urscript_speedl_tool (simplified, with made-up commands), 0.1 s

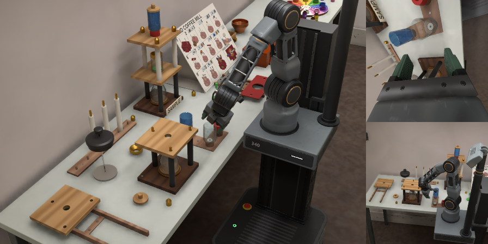R 92 1010 1459, -21 87 45, 70 45 -55, 71. Base. Camera 2006, -1 57 82, 100 3 0

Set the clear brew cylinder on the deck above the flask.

speedl(in_tool([0.039, -0.055, 0.082, -0.63, 0.19, -0.01]), a=5)
rq_move(63)
set_base([0.000, 0.000, 0.00])
